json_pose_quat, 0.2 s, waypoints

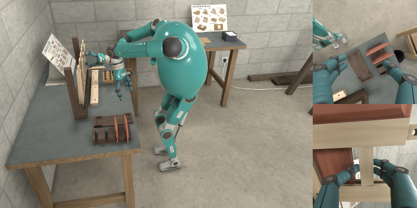R 610 -132 984, 100 -1 6, -6 0 100, 26, tips 0 -19 143, 12 24 146, -12 24 147. L 371 390 1004, -16 10 -98, 51 86 1, 84, tips 0 51 145, 12 -50 147, -12 -50 146. Base. Camera 431 1511 1703, -17 -80 -57, -98 20 1
{"right": {"position": [0.610, -0.132, 0.984], "rotation": [0.518, 0.487, 0.481, 0.512], "gripper": 0.026, "thumb": [0.000, -0.019, 0.143], "index": [0.012, 0.024, 0.146], "middle": [-0.012, 0.024, 0.147]}, "left": {"position": [0.371, 0.390, 1.004], "rotation": [0.092, -0.261, -0.961, -0.028], "gripper": 0.084, "thumb": [0.000, 0.051, 0.145], "index": [0.012, -0.050, 0.147], "middle": [-0.012, -0.050, 0.146]}, "base": [0.000, 0.000, 0.000]}

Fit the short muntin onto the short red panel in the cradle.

{"right": {"position": [0.610, -0.132, 0.967], "rotation": [0.515, 0.490, 0.485, 0.509], "gripper": 0.029, "thumb": [0.000, -0.024, 0.145], "index": [0.012, 0.022, 0.146], "middle": [-0.012, 0.022, 0.146]}, "left": {"position": [0.372, 0.390, 1.004], "rotation": [0.093, -0.261, -0.960, -0.028], "thumb": [0.000, 0.052, 0.145], "index": [0.012, -0.051, 0.147], "middle": [-0.012, -0.051, 0.146]}}
